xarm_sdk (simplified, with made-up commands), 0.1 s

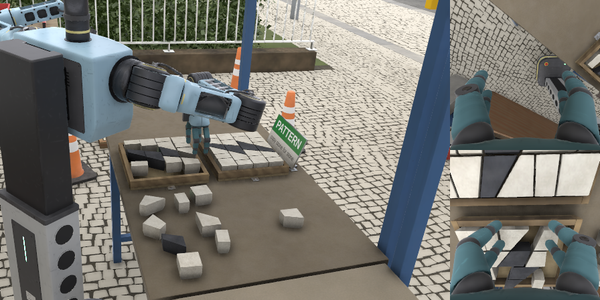R 433 -105 920, 1 0 -100, -58 -81 -1, 72, tips 19 -44 131, 19 44 131, -19 43 131, -19 -43 131. L 352 404 1090, 0 0 -100, 0 -100 0, 112, tips 19 66 131, 19 -66 131, -19 -66 131, -19 66 131. Base. Camera -761 -1058 1646, 74 52 -44, 60 -80 7
right.set_servo_cartesian([433.4, -105.3, 920.1, -179.6, -0.1, -35.5])
right.set_gripper_position(544)
right.move_thumb(18.9, -43.7, 131.3)
right.move_index(18.6, 44.1, 131.0)
right.move_middle(-18.6, 43.4, 131.4)
right.move_ring(-18.6, -43.5, 131.5)
left.set_servo_cartesian([352.2, 404.2, 1090.0, 179.8, 0.0, 0.0])
left.set_gripper_position(850)
left.move_thumb(18.6, 66.1, 131.0)
left.move_index(18.6, -66.1, 131.0)
left.move_middle(-18.6, -66.1, 131.0)
left.move_ring(-18.6, 66.1, 131.0)
base.move(0.0, 0.0, 0.0)

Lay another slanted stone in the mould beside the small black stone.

right.set_servo_cartesian([415.9, -177.2, 919.7, -180.1, -0.4, -37.5])
right.set_gripper_position(549)
right.move_thumb(18.9, -43.9, 131.3)
right.move_index(18.6, 44.6, 131.3)
right.move_middle(-18.6, 44.0, 131.3)
right.move_ring(-18.6, -44.1, 131.4)
left.set_servo_cartesian([352.2, 404.6, 1090.0, 179.8, 0.0, 0.0])
base.move(0.0, -0.1, 0.0)
